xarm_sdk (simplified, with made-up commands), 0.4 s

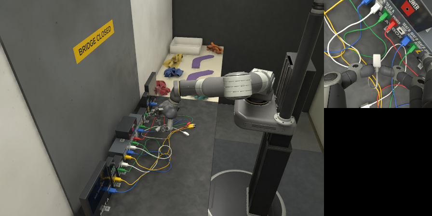R 564 145 126, 39 12 -91, 68 -71 20, 9, tips 0 -19 159, 30 95 176, 0 13 161, -30 105 172. Camera 225 1206 1047, 24 -78 -58, -96 -27 -3
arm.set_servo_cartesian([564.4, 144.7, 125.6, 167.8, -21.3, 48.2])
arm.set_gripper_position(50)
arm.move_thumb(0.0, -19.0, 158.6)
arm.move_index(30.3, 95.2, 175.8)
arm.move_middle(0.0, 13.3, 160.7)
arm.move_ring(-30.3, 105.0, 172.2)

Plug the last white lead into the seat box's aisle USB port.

arm.set_servo_cartesian([613.7, 151.0, 95.0, 166.2, -36.7, 21.8])
arm.set_gripper_position(0)
arm.move_thumb(0.0, -1.0, 146.6)
arm.move_index(30.3, 94.9, 175.9)
arm.move_middle(0.0, -13.7, 141.7)
arm.move_ring(-30.3, 108.5, 169.8)
